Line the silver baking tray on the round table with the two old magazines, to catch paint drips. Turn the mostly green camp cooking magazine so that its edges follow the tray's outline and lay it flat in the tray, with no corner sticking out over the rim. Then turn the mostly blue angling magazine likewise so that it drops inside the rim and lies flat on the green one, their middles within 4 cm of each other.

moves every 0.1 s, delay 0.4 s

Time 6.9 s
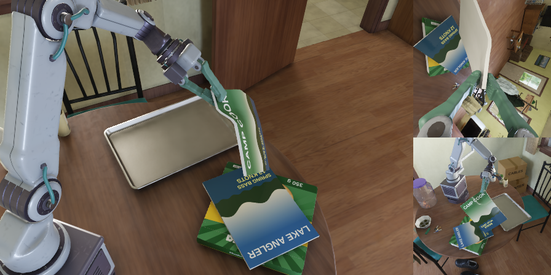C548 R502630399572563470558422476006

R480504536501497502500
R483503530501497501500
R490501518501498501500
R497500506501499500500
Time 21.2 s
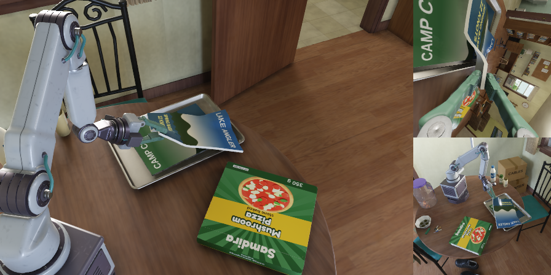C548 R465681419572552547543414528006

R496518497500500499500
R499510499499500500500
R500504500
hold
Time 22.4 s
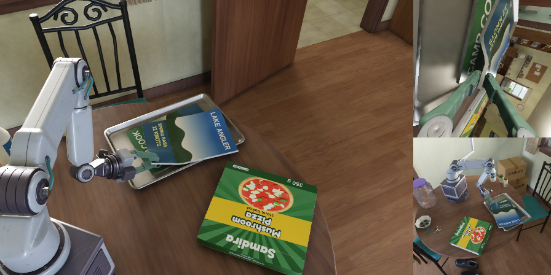C548 R459703415571546553537411528006

hold
hold
hold
R500501501499500500510
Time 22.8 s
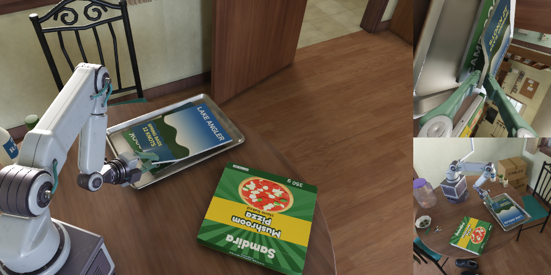C548 R458703415558547567531412535006

R500501501499500500515
R501502501
R500502500500499500503
R495500498
R490498496500500500504
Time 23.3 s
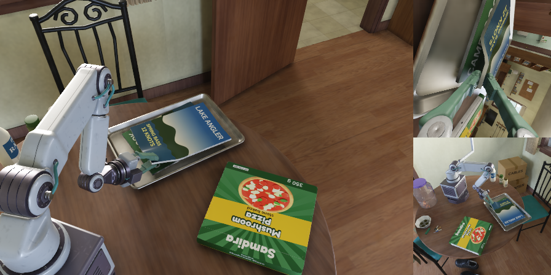C548 R458703415557547567531412536009

R487494496
R486488498499500501512
R490481503497500502500
R495476508496500503515
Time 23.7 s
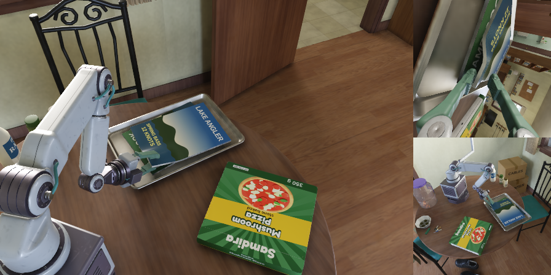C548 R457704415557547568531412536024

R497475510496500503500
R498476510495500504516
R499479509495500504500
R501482508495500504516
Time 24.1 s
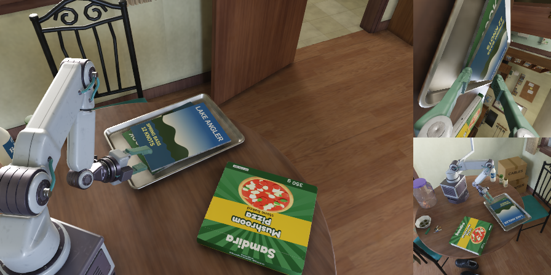C548 R452699415556550566532413538040

R501484507495500504500
R501483505495500504515
R501483503495500505500
R501484502495500505511
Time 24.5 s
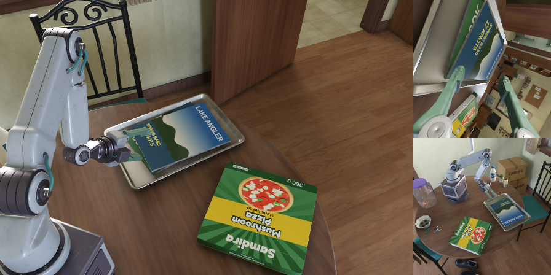C548 R451688419553557563537418544066

R500486500495500504500
R500489499496500502500
R500494499498500501500
hold
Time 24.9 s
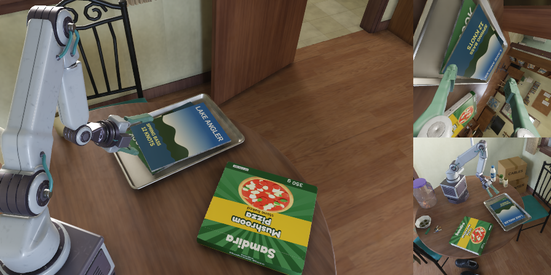C548 R451681421549566558542424550091

hold
hold
hold
hold
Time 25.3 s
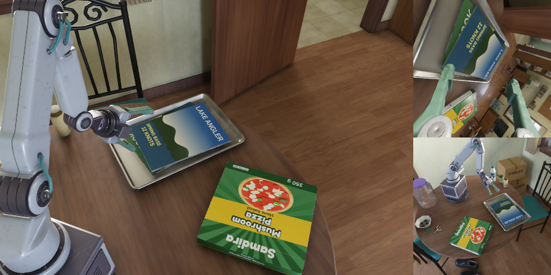C548 R451676421546571554545429554100

hold
hold
hold
hold
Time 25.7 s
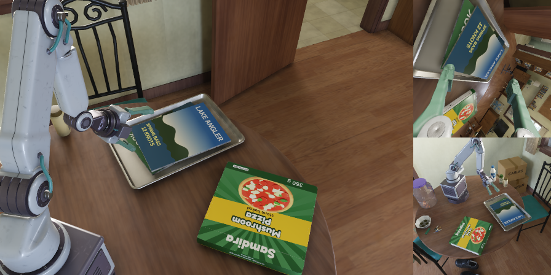C548 R451677421546571554545429554100

hold
hold
hold
hold
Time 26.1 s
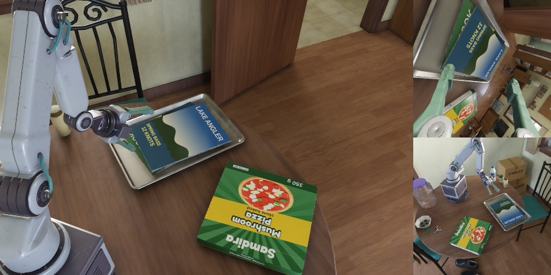C548 R451677421546571554545429554100

done
